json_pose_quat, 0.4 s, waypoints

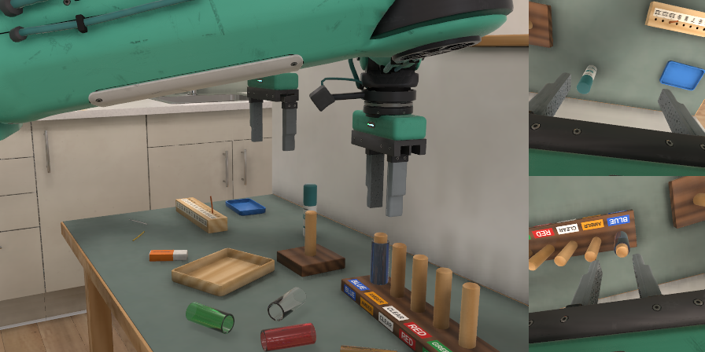R 651 -120 135, 0 0 -100, 13 99 0, 39. L 660 214 176, 0 0 -100, 0 100 0, 110. Camera 147 -734 338, 45 87 -21, 89 -47 0
{"right": {"position": [0.651, -0.120, 0.135], "rotation": [0.001, -0.068, -0.998, 0.001], "gripper": 0.039}, "left": {"position": [0.660, 0.214, 0.176], "rotation": [0.001, 0.001, -1.000, 0.000], "gripper": 0.110}}

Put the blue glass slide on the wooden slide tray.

{"right": {"position": [0.652, -0.113, 0.122], "rotation": [-0.002, -0.069, -0.998, -0.001]}}
